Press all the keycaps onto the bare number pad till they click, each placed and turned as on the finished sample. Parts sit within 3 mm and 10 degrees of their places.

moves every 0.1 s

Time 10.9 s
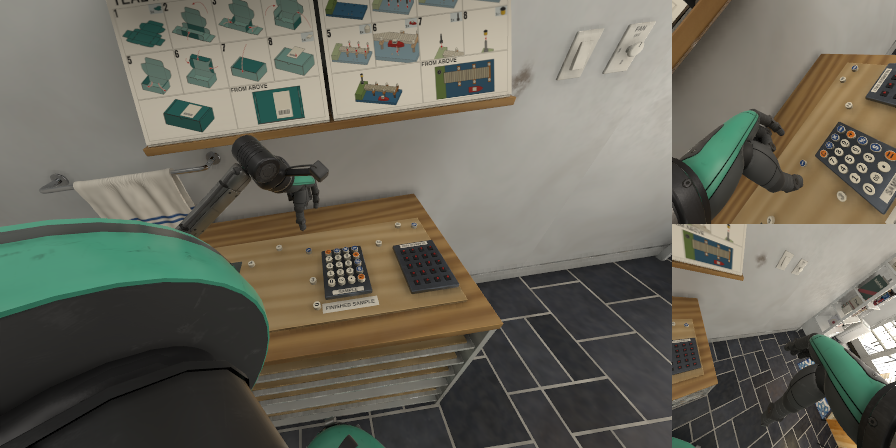C541 R584499291500600500569500573096t515488623i521606624m504606625r487607622l472604602e599498208 L475586361500600500470500405045t515495625i516414625m506456574r490460566l479461559e405575294 E543534

L500515496t500489500i500512500
L499515496t500490500i500512500
L499515496t500491500i500511500
L499516496t500491500i500505500
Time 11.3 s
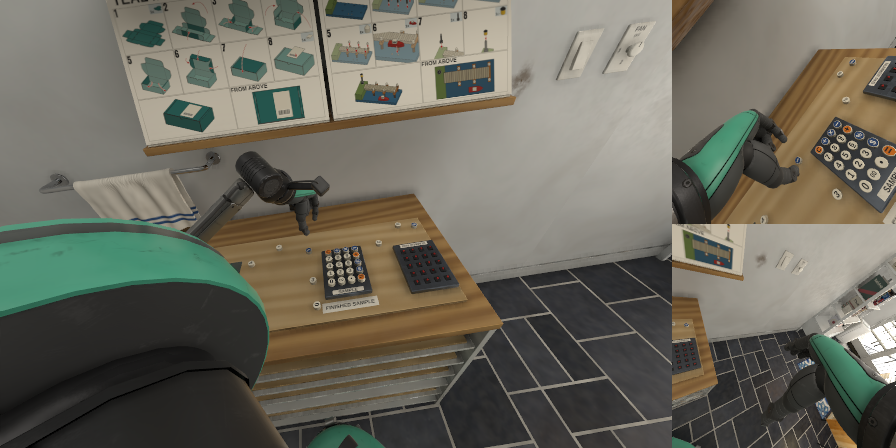C541 R584499291500600500569500573096t515488623i521606624m504606625r487607622l472604602e599498208 L475592360500600500470500405024t515481625i516429626m506456574r490460566l479461559e405577290 E543534

L499516496t500494500i500502500
L499515496t501491498i501511497m500500499r500500499l500500499
L499515496t500499500i500502500m500500501r500501500l501500500
L499515496t500495499i500504499m500500501r500500499
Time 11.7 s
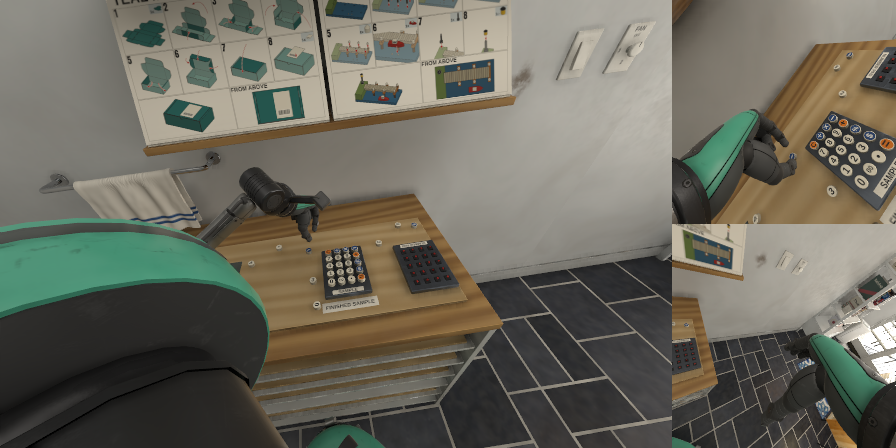C541 R584499291500600500569500573096t515488623i521606624m504606625r487607622l472604602e599498208 L474597359500600500470500405012t516473624i516437624m506456574r490460566l479461559e404579286 E543534

L499515496t501482495i502514495m500500498r500500498l500500498
L499515496500501499500t500499500i499500500m500500499r500499500l500500501
L499515497t501491498i501508498m500500498r500500499l500500499
L499515496t499510503i498489504m500500502r500500501l500500501
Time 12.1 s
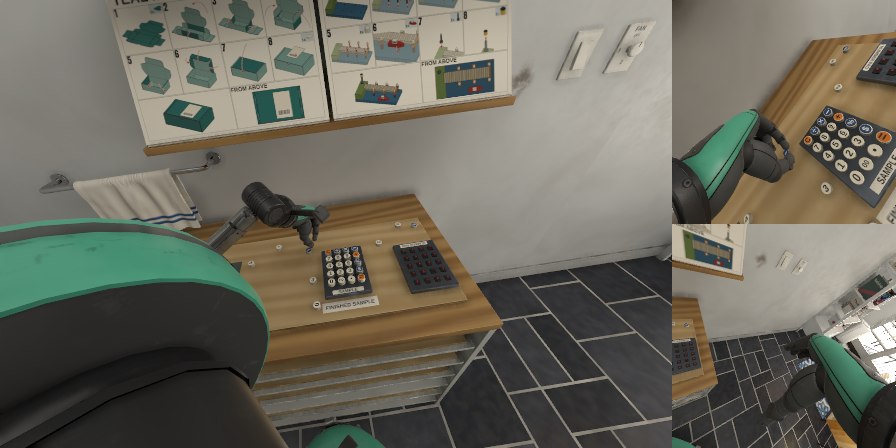C541 R584499291500600500569500573096t515488623i521606624m504606625r487607622l472604602e599498208 L474604357500600500469500405002t516466623i516442623m506456573r490460565l479461559e404581281 E543534

L499515496i499492502r500500501
L499513497
L499510498
L499507498
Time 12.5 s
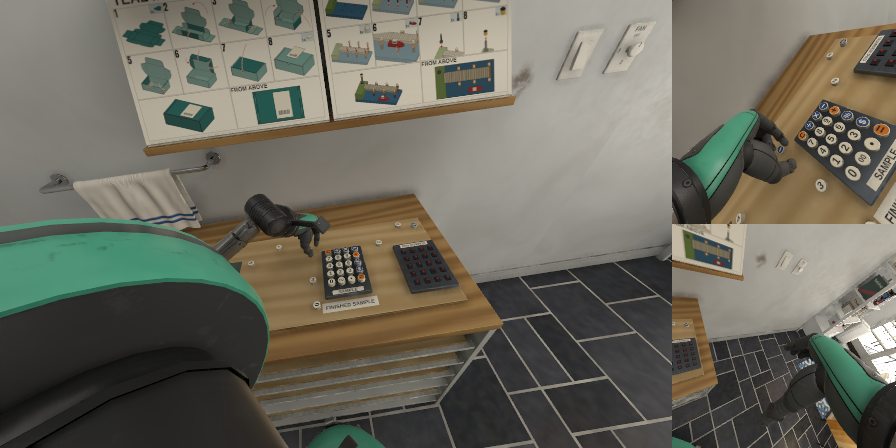C541 R584499291500600500569500573096t515488623i521606624m504606625r487607622l472604602e599498208 L474610356500600500469500405012t515472625i515434625m506456575r490460566l478461559e404582278 E543534

hold
L500501500
L500500500
Le498497501
